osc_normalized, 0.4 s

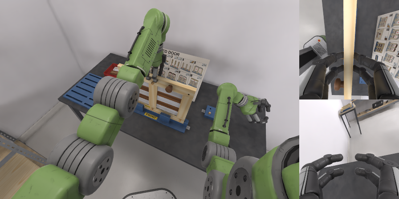R 391 -636 932, -37 -82 -44, -78 53 -35, 24, tips 19 -20 131, 18 20 131, -18 20 131, -18 -20 131. L 618 -115 1057, 0 0 -100, 82 -57 0, 15, tips 18 14 145, 18 -17 146, -18 -17 145, -18 14 145. Base. Head -9 52. Camera 110 -14 1531, 61 -9 -79, -15 -99 0

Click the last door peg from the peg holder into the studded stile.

[0.160, 0.191, -0.170, 0.412, -0.023, 0.180, 0.62, 0.000, 0.000, 0.000, 0.000, 0.000, 0.000, 0.000, 0.000, 0.000, 0.000, 0.000, 0.000, 0.000, 0.000, 0.000, 0.000, 0.000, 0.000, 1.00, 0.000, 0.000, 0.000, 0.000, 0.000, 0.000, 0.000, 0.000, 0.000, 0.000, 0.000, 0.000, 0.000, 0.000, 0.000, 0.000, 0.000]
